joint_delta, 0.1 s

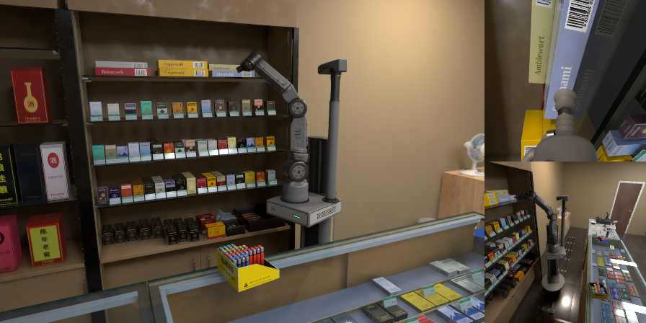R joints 33 -8 -20 57 -61 70 -74, 117 -389 1722, -32 -93 -16, -35 28 -89, 40. Torso joints 581. Base. Camera 1416 1057 1555, -66 -73 -19, -74 67 -1

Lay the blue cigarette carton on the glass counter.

R514523455482548460480500 B500500500
